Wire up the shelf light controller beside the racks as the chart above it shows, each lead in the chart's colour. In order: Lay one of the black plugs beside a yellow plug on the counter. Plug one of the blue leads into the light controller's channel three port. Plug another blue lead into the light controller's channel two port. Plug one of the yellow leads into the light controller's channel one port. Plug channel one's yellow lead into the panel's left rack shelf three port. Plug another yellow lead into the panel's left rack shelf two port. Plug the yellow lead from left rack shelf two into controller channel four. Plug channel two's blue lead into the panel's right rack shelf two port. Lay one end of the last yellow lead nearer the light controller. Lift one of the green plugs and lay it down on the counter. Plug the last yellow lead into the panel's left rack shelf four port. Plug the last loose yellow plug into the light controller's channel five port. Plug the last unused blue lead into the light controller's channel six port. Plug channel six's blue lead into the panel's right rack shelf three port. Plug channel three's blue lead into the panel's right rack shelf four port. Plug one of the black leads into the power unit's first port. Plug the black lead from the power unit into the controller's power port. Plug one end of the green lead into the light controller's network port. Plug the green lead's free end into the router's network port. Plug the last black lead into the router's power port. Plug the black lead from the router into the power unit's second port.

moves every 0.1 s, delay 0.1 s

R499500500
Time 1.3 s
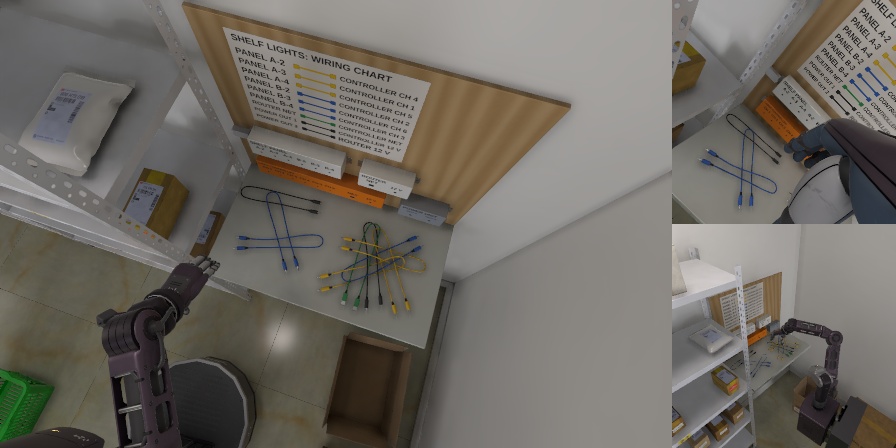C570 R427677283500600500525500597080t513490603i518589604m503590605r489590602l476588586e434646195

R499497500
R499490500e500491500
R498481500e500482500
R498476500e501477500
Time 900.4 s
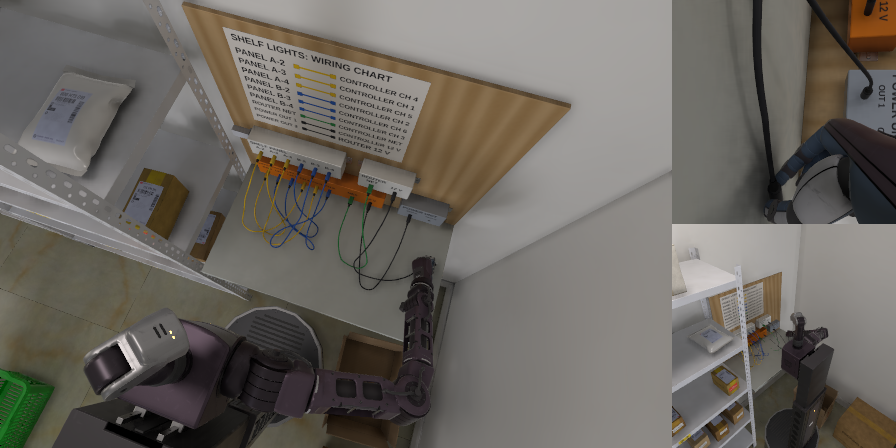C570 R574777312566570527468493595004t510527604i513551606m506536563r492534556l482533550e535714224

Rt502504500i501493499
Rt502501500
Rt503505498i502492497m500500499r500500499
Rt503509497i502488496m500500497r500500497l500500498
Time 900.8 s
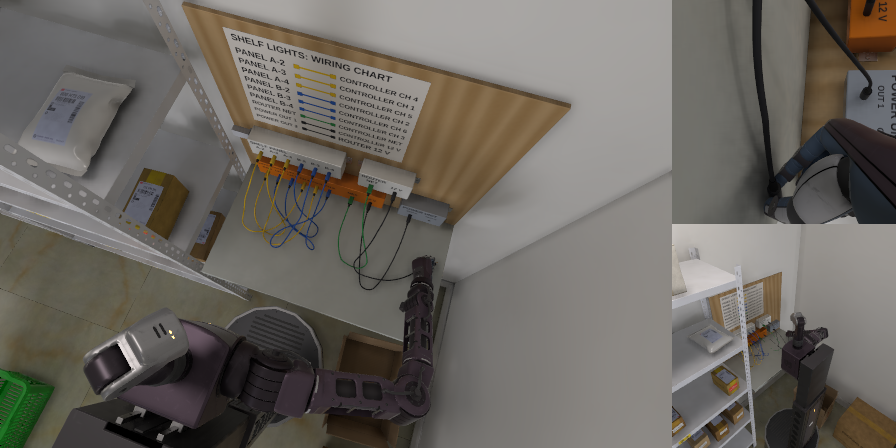C570 R574777312566570528468492595003t510528605i513549607m506536563r492534556l482533550e535714224

R500503499i502489496
R500500499i502489496m500500497l501500498
R500498499m500500497r500500498l501500498
hold
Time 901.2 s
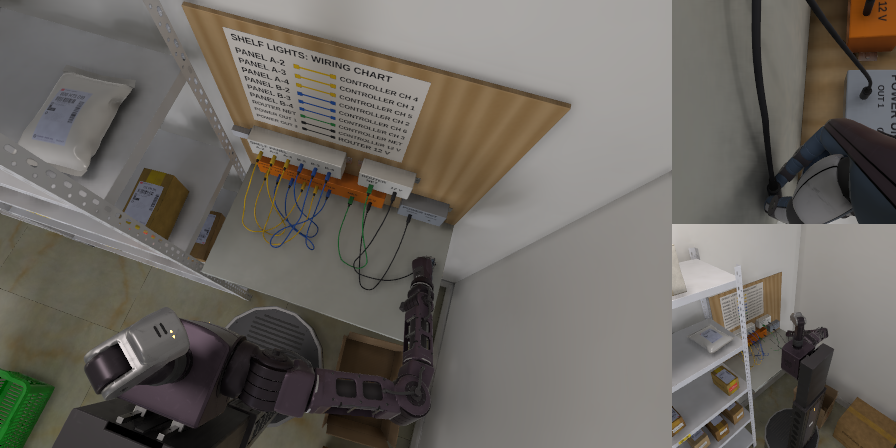C570 R574777312565570527468492595001t511529604i513548606m506537559r492534553l482533548e535714224

R499498500t501507498i501491497m500500497r500500498l500500498
Rt501505499i501494499r500500498l500500498
Rr500501499l500501499
Ri501494498
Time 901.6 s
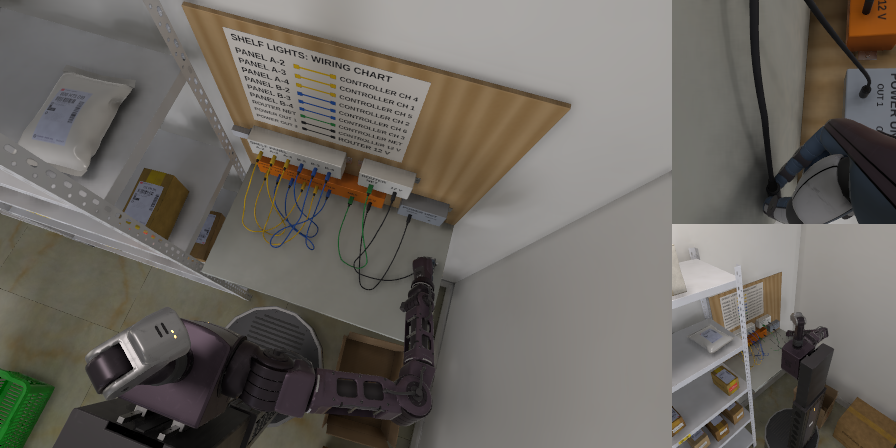C570 R575777312565571527469493595002t511528604i513548606m506537556r492534550l482533546e535713224

R499498500m500500501
R499496500
R498493501499499499500
R497492502496496497500
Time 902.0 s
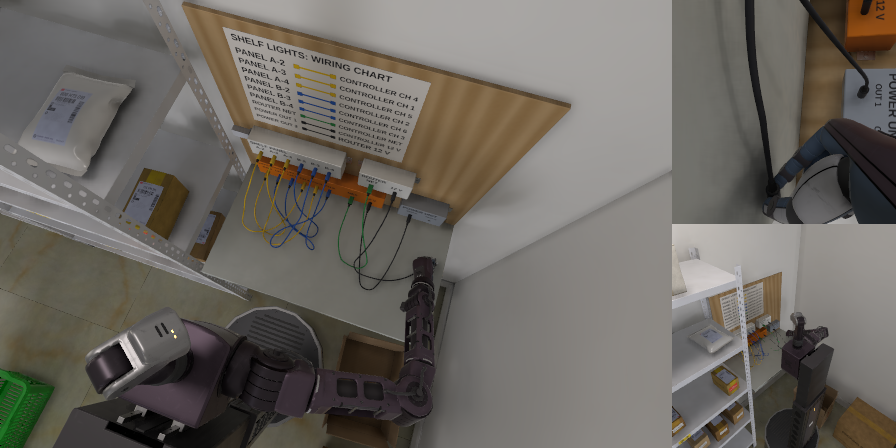C570 R574776312565571527469493595002t511527605i513548606m506537557r492535550l482534546e535712224

R497491502492494496500
R497490502490493495500
R497490501491494496500
hold
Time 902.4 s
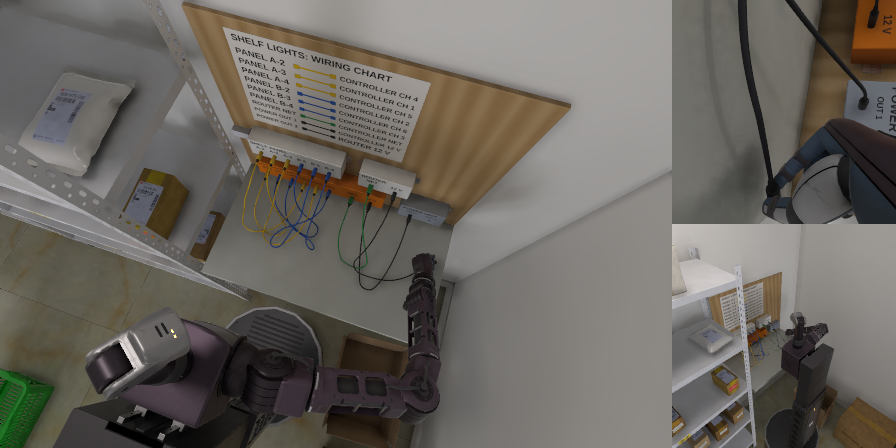C570 R574772313567570525461505592002t511527605i513548606m506537557r492535550l482534546e538706226

hold
R499500499500500500500
R499500500
hold
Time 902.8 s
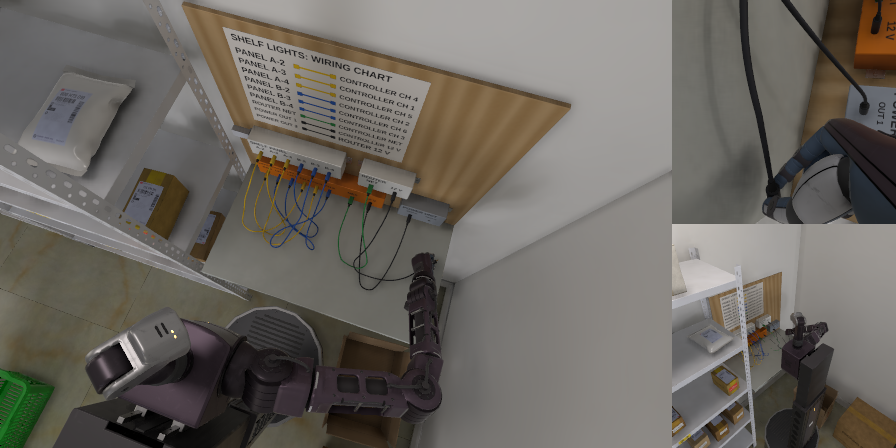C570 R574772312567570524459507591002t511527605i513548606m506537557r492535550l482534546e538703227

R498499501499499499500
R497495501496497497500
R496491502492494495500
R496489503489492494500t500507498
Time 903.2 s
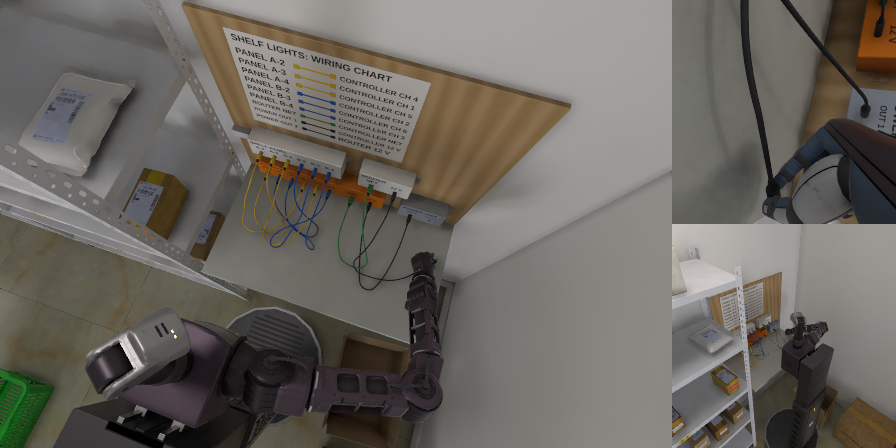C570 R573771313569569524457512590002t511527605i513548606m506537557r492535550l482534546e538703227

R495489504488491494500
R494489504489491495500
R494489505489491495500
R494488506492489495500
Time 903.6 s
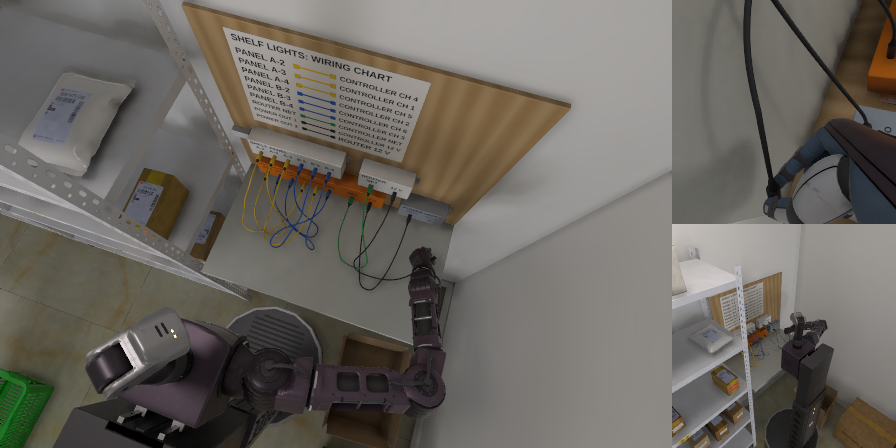C570 R572766314571567522448528581002t511528604i513548606m506537557r492535550l482534546e539699230

R493488507494487496500
R493488507497486497500
R493488508497485497500
R493488508498485497500
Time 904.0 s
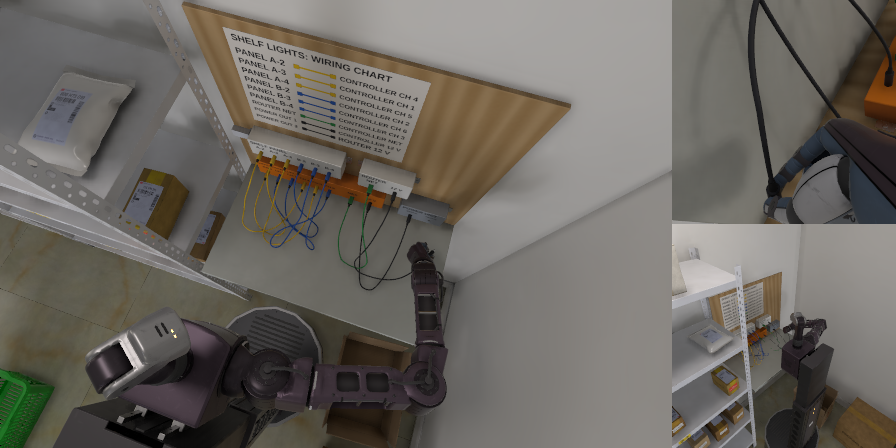C570 R570762317570566529437537568002t511528604i513548606m506537557r492535550l482534546e539697231

R493489509497485498500
R493490510497485498500
R494490511497485498500
R494490512498485497500e501497511
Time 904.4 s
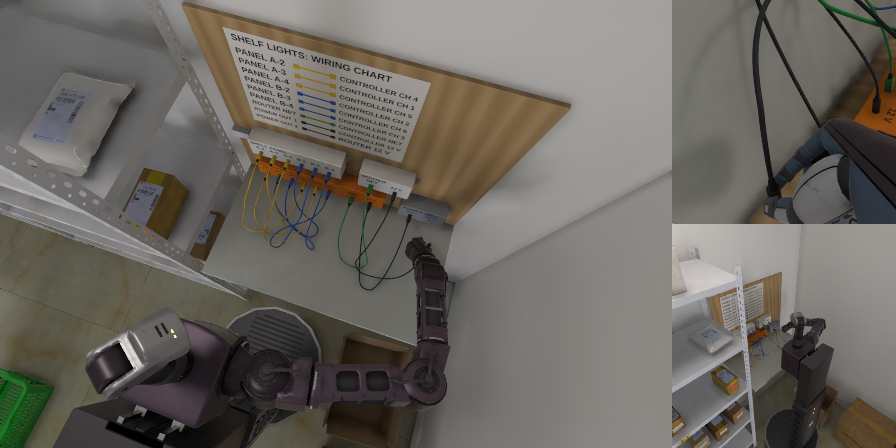C570 R567758321564565541425541552002t511528604i513548606m506537557r492535550l482534546e540697233

R496492513498486497500
R499494518498487497500
R502496523497489498500
R504498523498492499500
